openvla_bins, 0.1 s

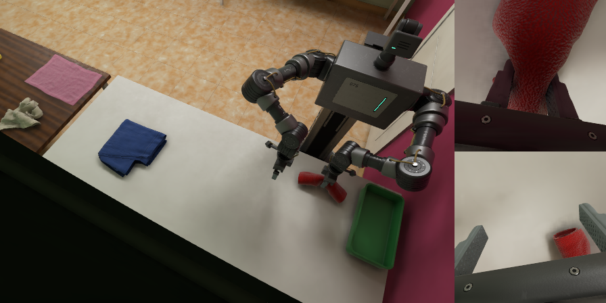R 249 75 1206, -1 45 89, 45 -80 41, 110. L 502 159 1292, -8 58 81, -44 71 -55, 35. Base. Camera 1272, 1 -45 -89

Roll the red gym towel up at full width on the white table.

128 128 128 128 128 128 255 131 125 135 123 125 129 79 128 128 128
